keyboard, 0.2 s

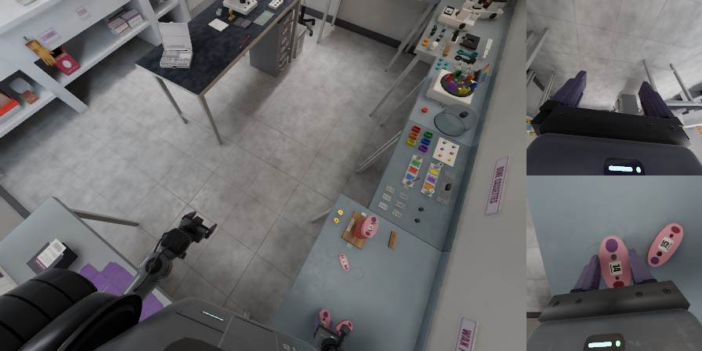R 255 939 -293, 15 94 30, 90 0 -44, 51. L -254 801 103, 9 90 43, -86 -15 48, 94. Base. Camera 984, 0 93 36, 100 0 0

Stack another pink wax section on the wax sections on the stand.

R> d16 r37 w26 e1 x10
